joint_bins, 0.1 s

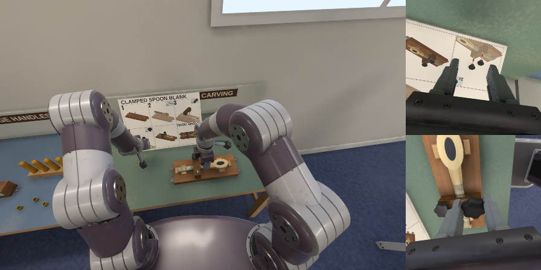R joints -29 12 38 92 -1 38 -73, 388 -11 139, 0 -1 -100, -97 -22 0, 37. L joints 15 24 24 116 -1 -22 1, 496 305 121, 59 15 -79, -26 97 0, 50. Torso joints 723. Base. Head 0 50. Camera 19 1 774, 64 0 -77, 0 -100 0

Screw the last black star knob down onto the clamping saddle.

122 132 127 125 128 128 117 73 128 128 128 128 128 128 128 136 128 128 128 128 128 128
